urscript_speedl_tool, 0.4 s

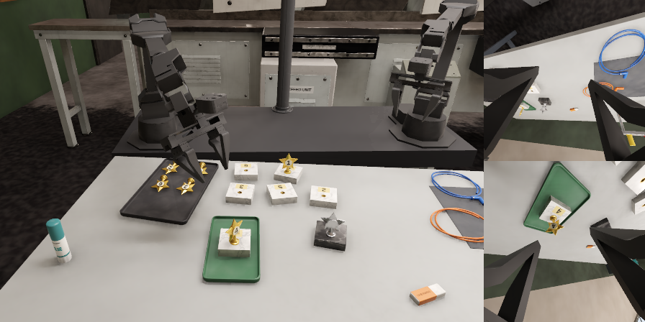R -60 374 629, 43 83 -35, 65 -1 76, 66. L 459 364 907, -22 93 -30, 82 0 -58, 66. Camera 526, 0 49 87, 100 0 0

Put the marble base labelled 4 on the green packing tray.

halt
